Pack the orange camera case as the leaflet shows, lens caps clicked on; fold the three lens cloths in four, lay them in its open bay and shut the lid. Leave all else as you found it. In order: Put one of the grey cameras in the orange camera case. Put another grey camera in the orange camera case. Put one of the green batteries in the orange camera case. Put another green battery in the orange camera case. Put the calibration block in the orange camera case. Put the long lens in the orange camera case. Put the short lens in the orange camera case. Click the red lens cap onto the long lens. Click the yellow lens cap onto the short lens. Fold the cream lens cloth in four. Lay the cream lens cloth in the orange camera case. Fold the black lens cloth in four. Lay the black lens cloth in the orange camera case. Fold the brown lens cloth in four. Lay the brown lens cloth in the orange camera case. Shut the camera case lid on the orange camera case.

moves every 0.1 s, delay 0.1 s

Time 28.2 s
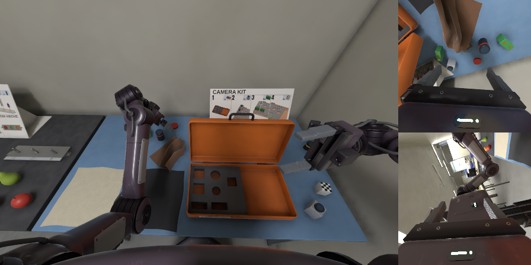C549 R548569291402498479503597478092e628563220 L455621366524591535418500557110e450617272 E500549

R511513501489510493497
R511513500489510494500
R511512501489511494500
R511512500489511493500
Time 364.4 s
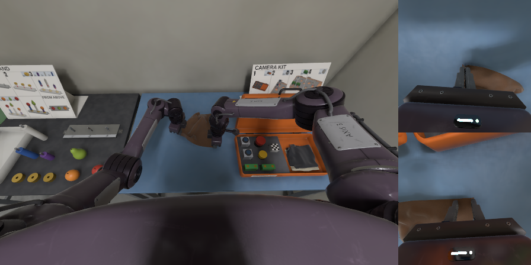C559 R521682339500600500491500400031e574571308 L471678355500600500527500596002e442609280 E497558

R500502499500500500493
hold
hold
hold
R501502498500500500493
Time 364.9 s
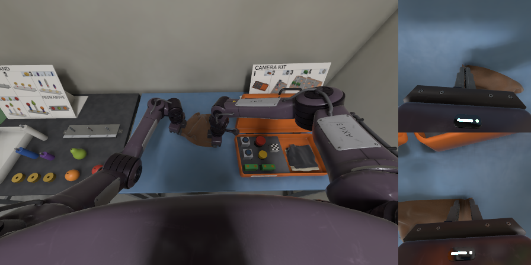C559 R521682339500600500491500400024e574571308 L471678355500600500527500596002e442609279 E497558

hold
R501502498500500500497
hold
hold
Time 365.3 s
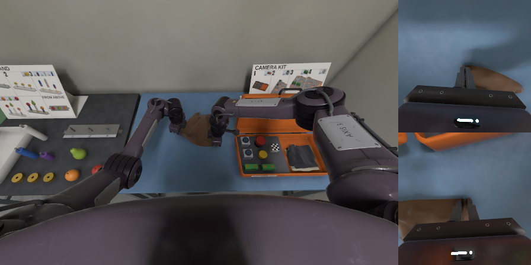C559 R521682339500600500491500400015e574571308 L471678355500600500527500596002e442609279 E497558

hold
R501502499500500500494
hold
R501502498500500500497
hold
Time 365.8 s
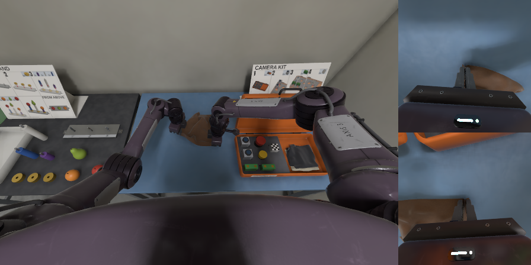C559 R521682339500600500491500400002e574571308 L471678355500600500527500596002e442609279 E497558

R501502498500500500497
hold
hold
hold
Le498495506
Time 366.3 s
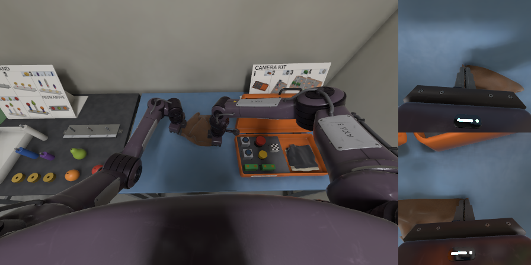C559 R521682339500600500491500400002e574571308 L471678355500600500527500596002e442609279 E497558

Le494489512
L500499499e491485517
Le491483517
Le492483517
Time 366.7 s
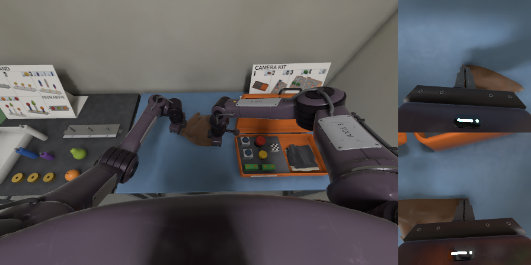C559 R521682339500600500491500400002e574571308 L471678355499600500527500596002e439605283 E497558

Le492482516
Le493483515
Le495482514
Le496482513
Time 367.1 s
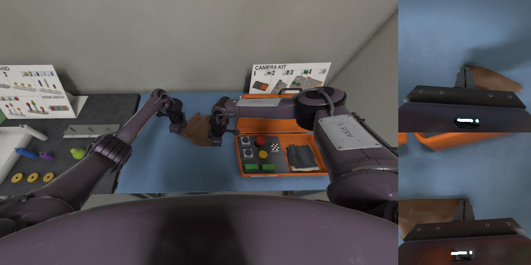C559 R521682339500600500491500400002e574571308 L471678355500600500527500596002e435599289 E497558

Le497482513
Le498483512
Le499483511
Le501483511
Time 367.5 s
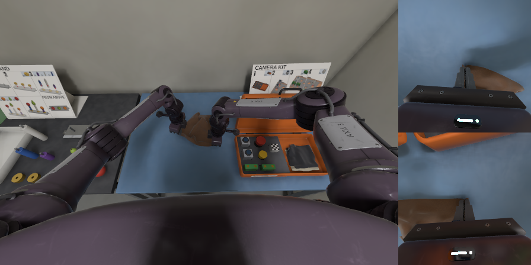C559 R521682339500600500491500400002e574571308 L471678355500600500527500596002e432592294 E497558

Le502482511
Le502482510
Le503483509
Le504483509
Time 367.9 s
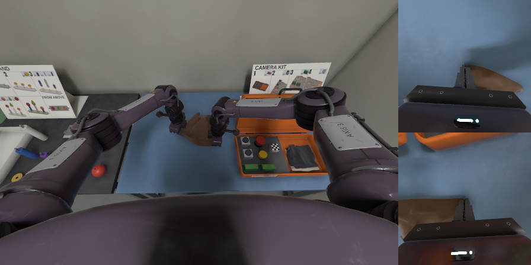C559 R521682339500600500491500400002e574571308 L471678355500600500527500596002e431584298 E497558

Le505482509
Le506483508
Le507483507
Le508482507
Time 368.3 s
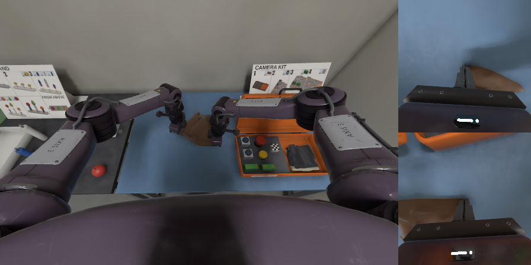C559 R521682339500600500491500400002e574571308 L471678355500600500527500596002e431576301 E497558

Le510482507
Le511483506
Le511484505
hold
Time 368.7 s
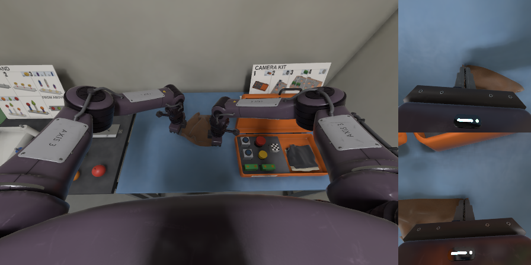C559 R521682339500600500491500400002e574571308 L471678355500600500527500596002e434568304 E497558

hold
L499500498
hold
hold
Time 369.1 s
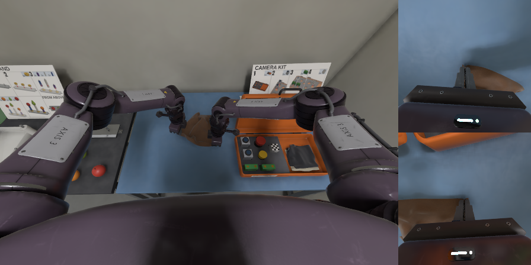C559 R521682339500600500491500400002e574571308 L471678355500600500527500596002e435566305 E497558

hold
R500494498500502500500 L498493497500499500500
R500486497500503500500 L497486495
R499477497500504500500 L496481493500499500500
R499473495500505500500 L496478490
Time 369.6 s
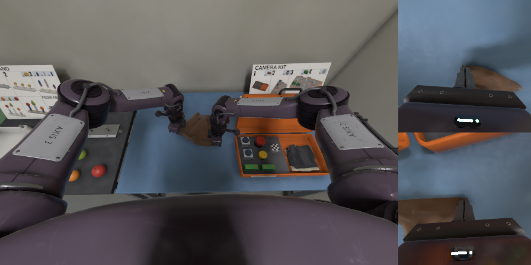C559 R521678338499600500488500401002e577568307 L470675353500600500526500597002e430562305 E497558

R498472496500506500500 L496477490500499500500e489484500
R498473496500505499500 L495478489499498500500e490485500
R498474497500503500500e501486503 L494478488499497500500e487487497
R497474497 L494478487500496500500e484489496
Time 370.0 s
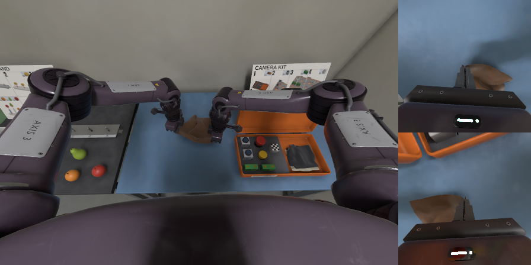C559 R520667338500600501481501402002e579564307 L469666350500600500524500597002e425556305 E497558

R495473496499496500500 L493476483500493500500e482488495
R493473495500491499500 L491474478500490500500e478486493
R492472496500488499500 L490473476500488500500
R492473495500488500500 L490474475499488500500
